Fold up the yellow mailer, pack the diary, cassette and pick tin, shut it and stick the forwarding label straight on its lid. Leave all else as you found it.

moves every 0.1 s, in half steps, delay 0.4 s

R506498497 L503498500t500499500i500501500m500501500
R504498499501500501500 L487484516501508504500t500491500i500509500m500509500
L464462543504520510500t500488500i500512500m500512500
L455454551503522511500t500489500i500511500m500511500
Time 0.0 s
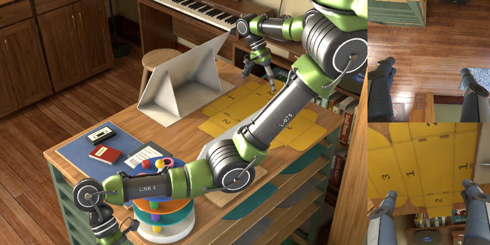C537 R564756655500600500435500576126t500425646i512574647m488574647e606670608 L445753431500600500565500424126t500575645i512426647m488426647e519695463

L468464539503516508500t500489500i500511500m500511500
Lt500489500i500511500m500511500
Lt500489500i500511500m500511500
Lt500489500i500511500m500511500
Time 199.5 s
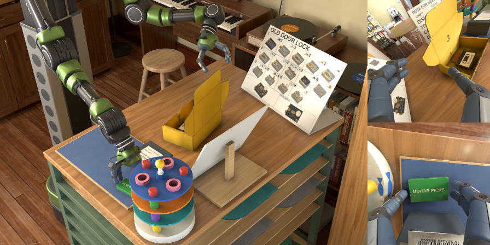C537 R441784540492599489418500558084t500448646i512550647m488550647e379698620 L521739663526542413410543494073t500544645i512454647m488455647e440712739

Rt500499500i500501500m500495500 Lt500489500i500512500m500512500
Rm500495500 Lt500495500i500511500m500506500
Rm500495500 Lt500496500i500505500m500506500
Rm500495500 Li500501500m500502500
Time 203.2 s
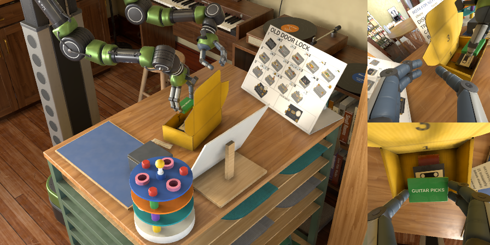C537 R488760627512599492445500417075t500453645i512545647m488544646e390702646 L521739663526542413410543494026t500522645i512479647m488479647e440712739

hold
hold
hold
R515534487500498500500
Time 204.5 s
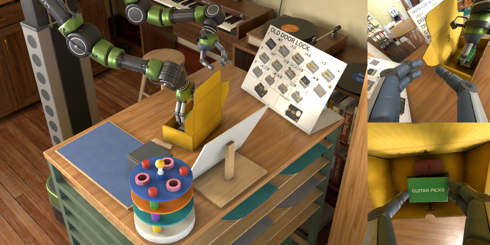C537 R493776623511599493445500416075t500453645i512545647m488544646e399696642 L522739663526542413410543494026t500522645i512479647m488479647e440712739

hold
hold
Rt500506500i500495500m500495500
Rt500501500i500499500m500500501
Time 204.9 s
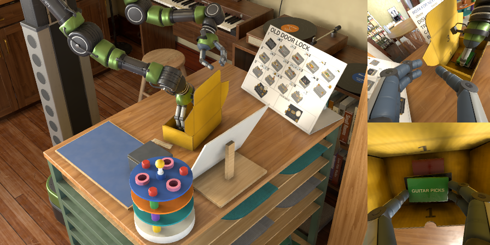C537 R493779623512599492445500416075t500453645i512546647m488544646e400696642 L521739663526542413410543494026t500522645i512479647m488479647e440712739

Rt500499500i500501500m500502500
Rt500497500i500503500m500503500
Rt500496500i500504500m500504500
Rt500492500i500508500m500509500
Rt500491500i500509500m500514500
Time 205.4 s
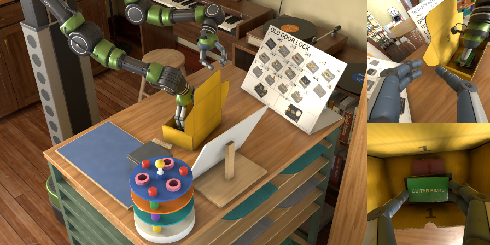C537 R493779623512599492445500416077t500452645i512547646m488545647e400696642 L521739663526542413410543494026t500522645i512479647m488479647e440712739

Rt500494500m500514499
Rm500505500
hold
Rm500498500
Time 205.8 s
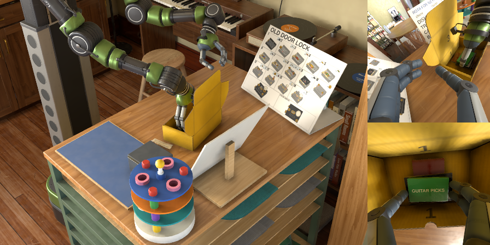C537 R493779623512599492445500416090t500445645i512553647m488551647e400695641 L521739663526542413410543494026t500522645i512479647m488479647e440712739

Rm500498500
R496476501
R492438503
R483406509
R469388517
R465402522
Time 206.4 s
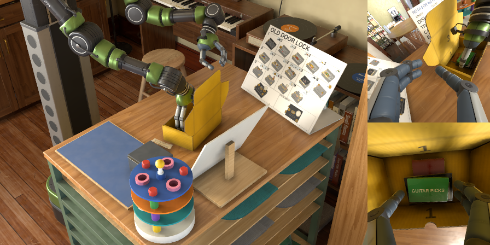C537 R493779623512599492445500416100t500441645i512557647m488558646e399696642 L521739663526542413410543494026t500522645i512479647m488479647e440712739

R472436514
R485470507
hold
hold
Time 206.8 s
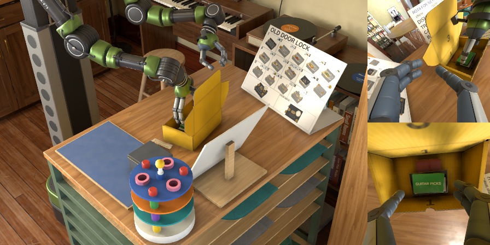C537 R491766625512599492445500416099t500441645i512557647m488558646e392701645 L521739663526542413410543494026t500522645i512479647m488479647e440712739

hold
R515478479487488490500t500505500i500496500m500495500
R531458457474474480500t500513500i500488500m500488500
R542442440463462472500i500488500m500488500
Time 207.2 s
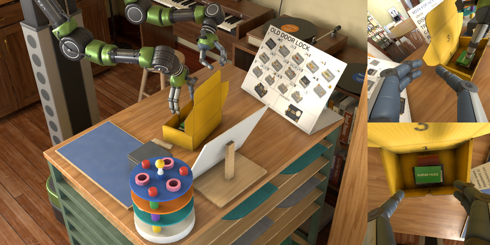C537 R488760626512599492445500416099t500441645i512557647m488558646e390702645 L521739663526542413410543494026t500522645i512479647m488479647e440712739

R543438436459458471500t500512500i500488500m500488500
R542436440457456472500t500512500i500488500m500488500
R536436443456454476500t500512500i500488500m500488500
R532436450454452478500t500512500i500488500m500488500
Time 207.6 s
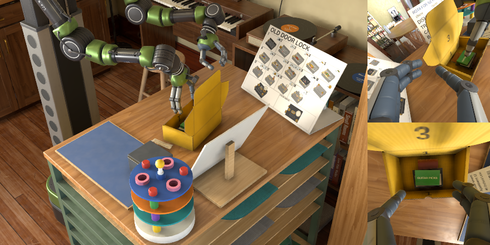C537 R491757622519597486452496412084t500449645i512550647m488551646e391702645 L521739663526542413410543494026t500522645i512479647m488479647e440712739

R526438453456452479500t500511500i500488500m500488500
R522438460456450482500t500503500i500497500m500497500
R518438464459450485500t500512497i500491498m500491498 L496498499
R515440470459448488500t500521493i500485496m500484496
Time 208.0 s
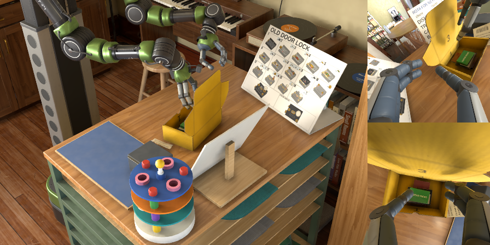C537 R499746612538588471473481406055t500464645i512536647m488537646e392701643 L521739663526542413410543494026t500522645i512479647m488479647e440712739

R512442476459448491500t500521493i500484496m500483496
R508442480459446493500t500493503i500504502m500503502
R505442483460446495500i500511504
R501444487462444496500i500514504 L496498501
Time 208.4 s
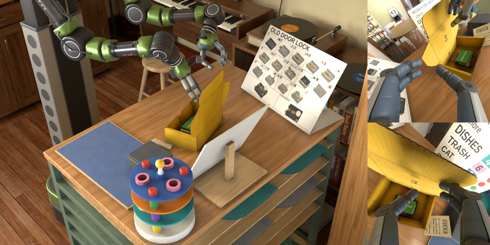C537 R503737606555575464496460409033t500476644i512525646m488526646e392700642 L521739663526542413410543494026t500522645i512479647m488479647e440712739

R499444493463444498500i500510502
R493446499465442502500i500503500
R487446502466442503500i500498499
R483446503466440506500 L497498500
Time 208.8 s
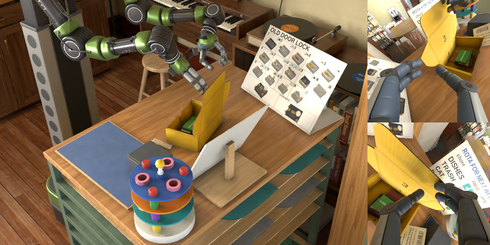C537 R505727602569565467519440422030t500476645i512524646m488524646e393700641 L521739663526542413410543494026t500522645i512479647m488479647e440712739

R480450506470444507500i500497500
R484462504480458506500
Ri500499500
R493490501496490501500
